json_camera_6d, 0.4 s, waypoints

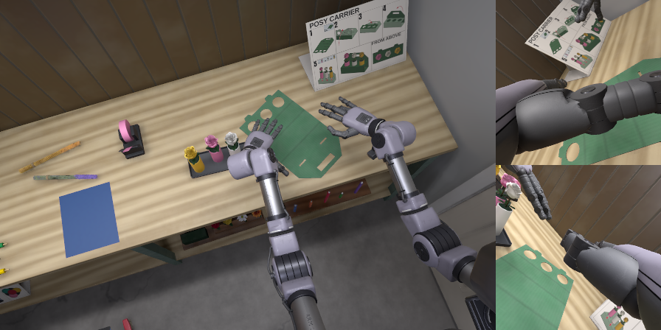R 317 -120 1271, -16 14 98, -74 -67 -2, 44, tips 64 89 68, 30 143 97, 5 153 102, -16 106 122, -45 124 83. L 56 -47 1282, 5 20 98, -45 88 -16, 96, tips 118 1 52, 30 -143 98, 5 -154 102, -20 -145 97, -45 -123 84. Base. Camera 2144, -8 -34 -94
{"right": {"position": [0.317, -0.120, 1.271], "rotation": [-0.656, 0.725, -0.209, -0.738, -0.675, -0.023], "gripper": 0.044, "thumb": [0.064, 0.089, 0.068], "index": [0.030, 0.143, 0.097], "middle": [0.005, 0.153, 0.102], "ring": [-0.016, 0.106, 0.122], "little": [-0.045, 0.124, 0.083]}, "left": {"position": [0.056, -0.047, 1.282], "rotation": [0.892, 0.430, -0.138, -0.448, 0.880, -0.156], "gripper": 0.096, "thumb": [0.118, 0.001, 0.052], "index": [0.030, -0.143, 0.098], "middle": [0.005, -0.154, 0.102], "ring": [-0.020, -0.145, 0.097], "little": [-0.045, -0.123, 0.084]}, "base": [0.000, 0.000, 0.000]}

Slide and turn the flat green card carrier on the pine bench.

{"right": {"position": [0.325, -0.087, 1.360], "rotation": [-0.657, 0.725, -0.209, -0.738, -0.675, -0.023], "gripper": 0.044, "thumb": [0.064, 0.088, 0.068], "index": [0.031, 0.143, 0.097], "middle": [0.005, 0.154, 0.101], "ring": [-0.016, 0.106, 0.122], "little": [-0.045, 0.125, 0.082]}, "left": {"position": [0.063, -0.015, 1.371], "rotation": [0.892, 0.430, -0.138, -0.448, 0.880, -0.156], "gripper": 0.096, "thumb": [0.119, 0.002, 0.053], "index": [0.030, -0.144, 0.096], "middle": [0.005, -0.153, 0.102], "ring": [-0.020, -0.145, 0.097], "little": [-0.044, -0.123, 0.084]}, "base": [0.000, 0.000, 0.000]}
